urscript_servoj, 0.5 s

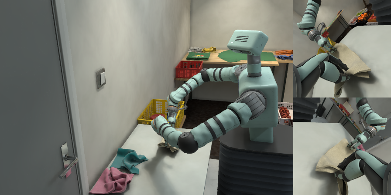R joints 70 53 -80 92 123 -47 -42, 474 -100 173, 0 5 -100, 0 100 5, 2, tips 13 27 105, 18 41 105, 4 43 104. L joints 58 43 -61 91 109 -62 -28, 472 59 174, 0 -5 -100, 0 100 -5, 4, tips 13 -26 106, 23 -42 105, 4 -45 106. Torso joints 243. Base. Camera 154 1423 997, 28 -89 -36, -96 -29 -3
servoj([1.2177, 0.9227, -1.4003, 1.6023, 2.1537, -0.8260, -0.7368]) # right
rq_move(247) # right
set_thumb([0.013, 0.027, 0.105]) # right
set_index([0.018, 0.041, 0.105]) # right
set_middle([0.004, 0.043, 0.104]) # right
servoj([1.0199, 0.7561, -1.0623, 1.5811, 1.9067, -1.0869, -0.4912]) # left
rq_move(241) # left
set_thumb([0.013, -0.026, 0.106]) # left
set_index([0.023, -0.042, 0.105]) # left
set_middle([0.004, -0.045, 0.106]) # left
set_torso([0.243])
set_base([0.000, 0.000, 0.0000])

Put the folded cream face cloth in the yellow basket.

servoj([1.2335, 0.9231, -1.4087, 1.6114, 2.1431, -0.8293, -0.7111]) # right
rq_move(255) # right
set_thumb([0.015, 0.051, 0.096]) # right
set_index([0.016, 0.027, 0.098]) # right
set_middle([0.004, 0.038, 0.102]) # right
servoj([1.0328, 0.7552, -1.0669, 1.5845, 1.9129, -1.1014, -0.4790]) # left
rq_move(255) # left
set_thumb([0.015, -0.053, 0.096]) # left
set_index([0.016, -0.030, 0.099]) # left
set_middle([0.004, -0.039, 0.102]) # left
set_base([0.000, 0.000, -0.0001])
